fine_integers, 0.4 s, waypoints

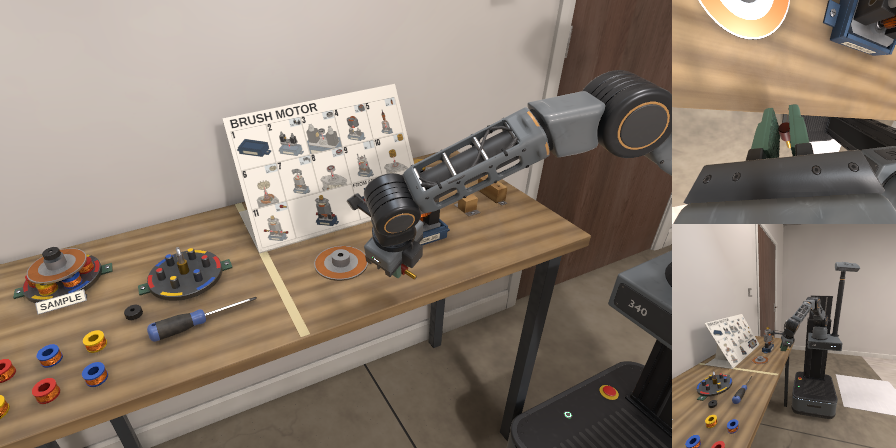R 554 -275 84, -24 -33 -91, -88 -32 35, 15. Base. Camera 912 314 634, -32 -77 -56, -90 42 -6
55448,-27480,8426,22582,-15247,-243,1543,0,0,0

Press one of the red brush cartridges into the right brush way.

52336,-29026,9312,22290,-9922,-247,34,-6,0,6
